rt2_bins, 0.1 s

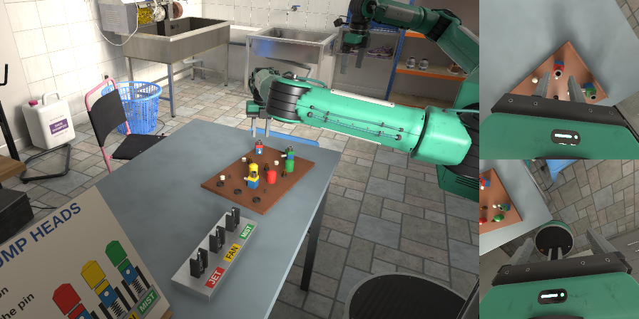R 549 -172 317, 0 0 -100, 0 -100 0, 110. L 720 125 91, 0 0 -100, -69 -72 0, 38. Camera 30 1045 642, 56 -66 -50, -75 -66 3

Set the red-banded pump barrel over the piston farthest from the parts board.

0 128 128 128 128 128 128 0 128 129 122 128 128 128 167
